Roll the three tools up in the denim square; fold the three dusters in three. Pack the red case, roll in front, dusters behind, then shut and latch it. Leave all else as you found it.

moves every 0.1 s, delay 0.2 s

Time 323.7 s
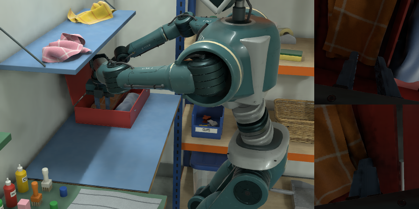C525 R438696701453586519415450516000e530615687 L447691645501599517598502482028e471624565

hold
R501503500
hold
R502503500
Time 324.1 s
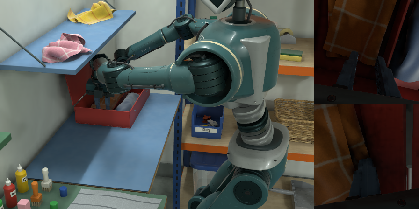C525 R437697700453586519415450516000e530616687 L447691645501598517598502482028e471624565

R505503500
R508503499500500498500
R510503499
R510503499500500497500
R510503499
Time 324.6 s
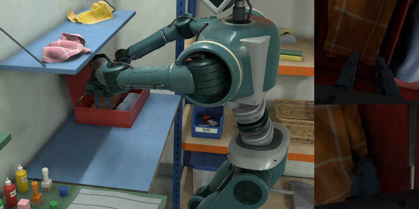C525 R439697700453586519415450516000e532615688 L447691645501599517598502482028e471624565

R510503499499500498500
R511503499499500497500
R511502499
R510502499500500497500
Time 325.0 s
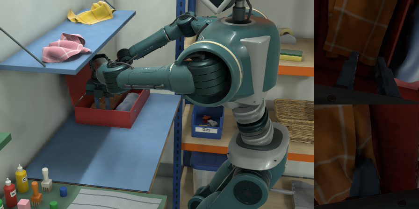C525 R442697700455587519414452516000e533614689 L447691645501598517598502482028e471624565

R510502499
R510502498500500498500
R510502499500500498500
R507502500
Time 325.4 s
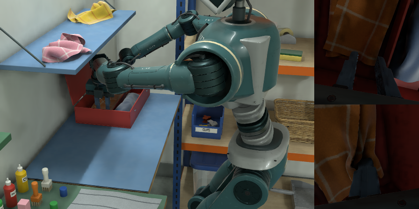C525 R446697699457588518413454516000e535613691 L447691645501599517598502482028e471624565

hold
R502502500
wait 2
R501498500500500498500
R500494500500500497500
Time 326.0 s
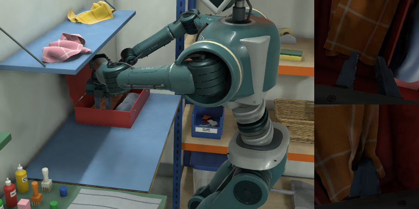C525 R448697699458589518412455516000e537612692 L447691645501599517598502482028e471624565

R499490500500501497500
R500489500501501497510
R501488501501501495500
R503488501501501493519
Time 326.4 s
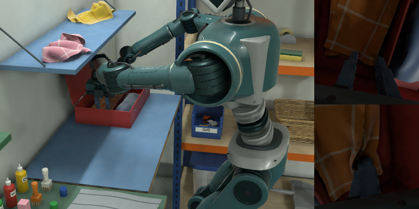C525 R448695699461590519411458517000e536611692 L447691645501599517598502482028e471624565

R506486501501500492500
R508485501501500492512
R509485501500501492500
R510485501500501492500
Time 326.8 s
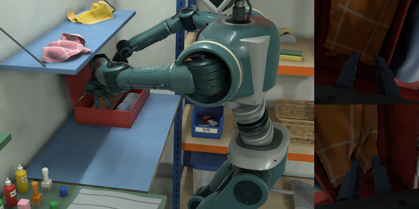C525 R449689699470593520407466517019e534607691 L447691645501599517598502482028e471624565

R507490501
R502497500
hold
hold
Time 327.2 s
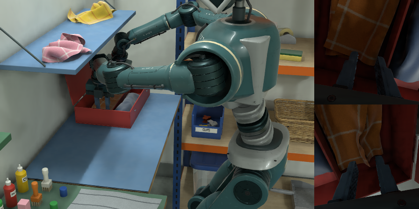C525 R453683699479596521405475518028e534604691 L447691645501599517598502482028e471624565

hold
hold
R501502505500500496504 L490498504502500506506
R502504510499500493509 L480496508503500513511
R502505511499500493500 L478495508503500516500
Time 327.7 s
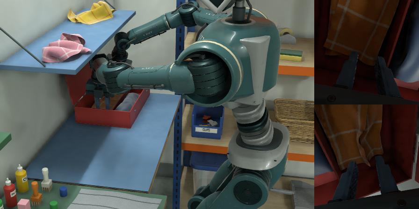C525 R453684700480596521404476518028e534604691 L447691645500598518598503482028e471624565

R503506510499500493505 L481496508503500516505
R502506507499500492500 L483497506503500516500
R501506505499500493500 L488499504503500515500
R501508502499500495500 L492501502502500510500
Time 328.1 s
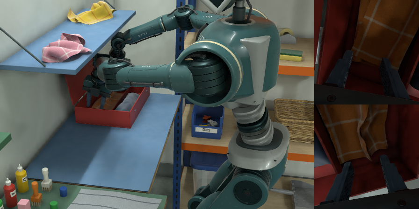C525 R454686704491598519402488518043e530607688 L438689648477595522595527482044e470622565

R501508502 L496504501501500505500
R500509501500500499500 L498507501501500502500
R500510501500500499500 L498511500501500502500
R500511500500500498500 L498514500500500502500
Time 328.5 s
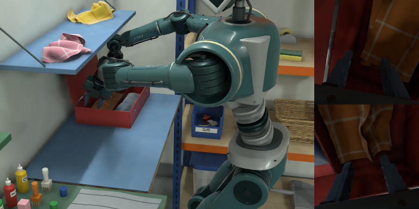C525 R455689705497598518402494518043e526610684 L435690649465590524590540483044e470622565

R500511500 L499515500500500502500
R500507500 L499509501
R500502500500500500500 L500503500
hold
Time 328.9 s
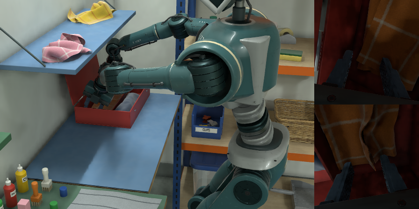C525 R455694705500598518402496518043e524614681 L434695649462589525589542484044e471625565

hold
R500500501
hold
R499500501500500500492
R497499501
R496499501500500500487
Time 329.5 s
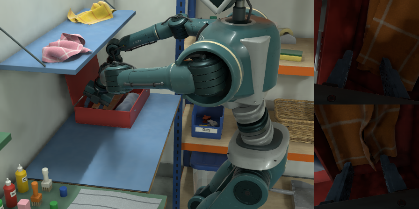C525 R455694705500598518402496518043e524614681 L434695649462589525589542484044e471625566

R496499501
R497499501
hold
hold
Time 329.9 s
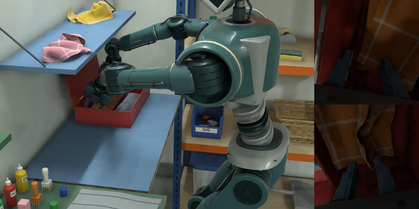C525 R453693706499598518402496518026e522615680 L434695649462589525589542484044e471625566

hold
R500500500500500500474
hold
hold
hold
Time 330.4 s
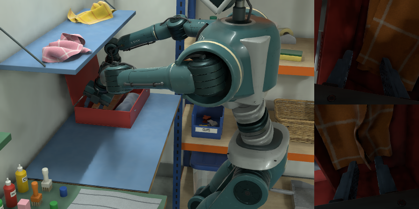C525 R453693706499598518402496518023e522615680 L434695649462589525589542484044e471625566

hold
hold
hold
hold
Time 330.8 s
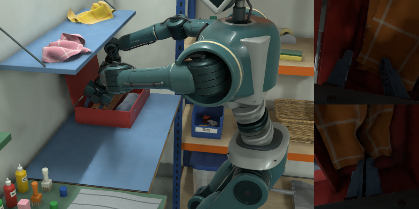C525 R453693706499598518402496518002e522615680 L434695649462589525589542484044e471625566

R499494499500500503500 L503491498
R498487497501500505500 L506479497500500501500
R499483495501500506500e514481514 L507475497
R500483493501500507500e513480514 L508479496500500501503
R499483492501500509500 L507483495
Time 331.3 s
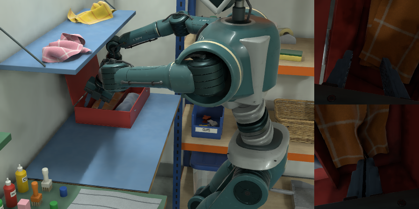C525 R453690705494598519402491518002e525612683 L436689648461589525589543483044e469622564

R499482489502500510500 L506485496500500501505
R499481486502500510500 L506487495
R499481484501500510500 L506488495501500500503
R500481481501500511500 L505490494
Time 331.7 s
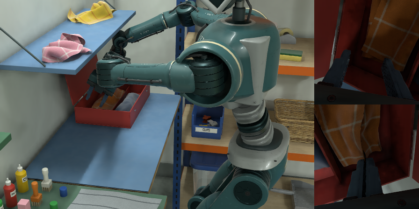C525 R452682700481596522404477517002e532603689 L439682646460588525588545484050e466617560

R501480478502500511500 L505492494500500501503
R501480476502500510500 L505495494
R500481477502500510500 L504497494
R500488485501500506500 L503498496
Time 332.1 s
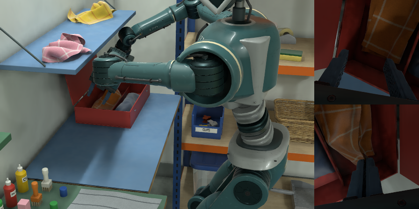C525 R453672690464590524410459516002e540595694 L441678644459588525588546484056e463614556

hold
hold
hold
L499504500
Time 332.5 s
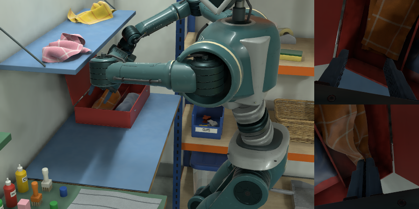C525 R453669687460588525412455517002e541594694 L442676643459586529587546484056e462614553

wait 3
L491501494493496504492
L483497488490493509484
L479496485489492510500
L480497485490492509500
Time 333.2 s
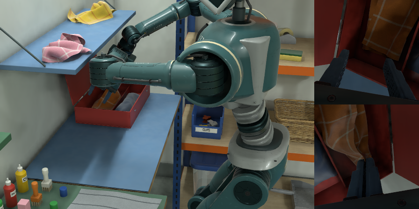C525 R453669687460588525412455518002e541594694 L441676642457586528586548484050e462613553

L485499489492494505500
L492502494494495501500
hold
hold
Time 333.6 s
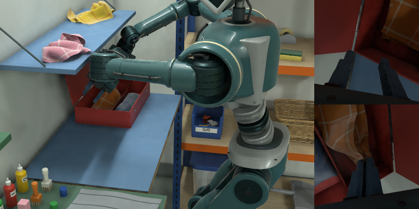C525 R453669687462589526412456519002e540593693 L435673637444581519580558484040e462610553

B498500501
B490501510
B476502525
B461503541
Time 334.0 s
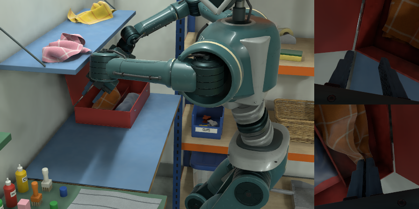C525 R453669687462589526412456518002e540593693 L435673636444581518579559484040e462610553

B451504551
B449504553
B453503549
B464503539
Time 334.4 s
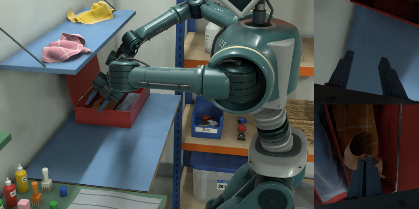C525 R454669663459589521410456507002e540593683 L443673610442581511581559495040e478610535

B479502523
hold
hold
hold
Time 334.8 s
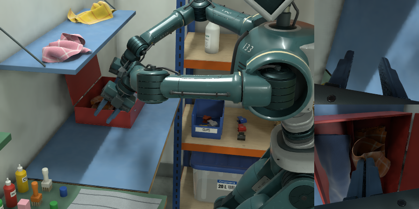C525 R458669644456588517410456498002e542593671 L453673591441581506581559503040e497610517

hold
R501497496
hold
hold
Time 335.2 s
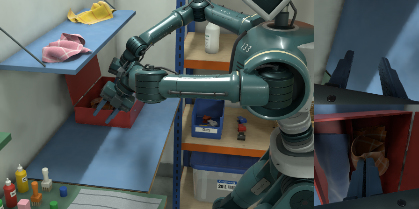C525 R458669645457588517410456498002e541593671 L452673592441581505581559503040e497610517

R500500500500500500500 L500500500500500500500
hold
hold
hold
hold
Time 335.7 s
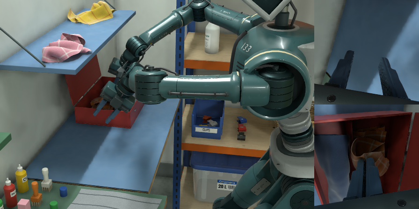C525 R458669645457588517410456498002e542594671 L451673592441580507580559502040e497610516

hold
hold
hold
R500490495500503503500 L500500486501505497503
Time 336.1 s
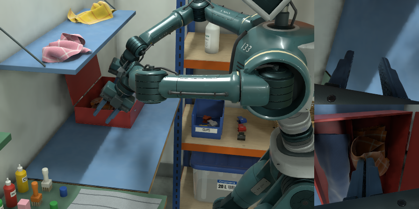C525 R458669645457589517410456499002e542594671 L452673592441581506581559503040e497610517

R500480491501507507500 L501500472502510494507
R500475488502509508500 L501499466503511494500
R501478488501509508500 L502500470503511494503
R502479487500508508500 L503501473503512493500
